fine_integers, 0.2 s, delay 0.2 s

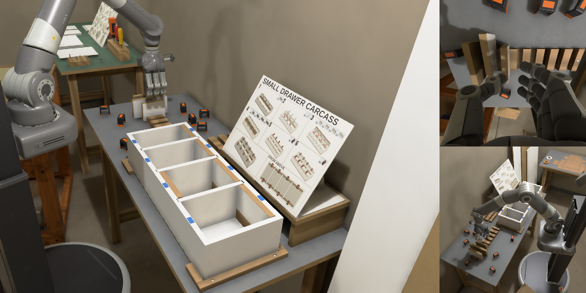R 621 112 157, 0 1 -100, -35 -94 -1, 23, tips 0 -25 175, 30 22 178, 0 22 178, -30 22 178. Base. Camera -378 -1221 835, 64 58 -50, 69 -72 5
62082,11209,15694,-30835,5490,41,2315,0,-2458,17549,3034,2219,17795,0,2187,17799,-3035,2222,17778,0,0,0

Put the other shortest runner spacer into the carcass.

63322,13086,14882,-30707,4659,-71,2350,0,-2505,17572,3034,2211,17801,0,2263,17779,-3034,2277,17803,-8,-2,-2
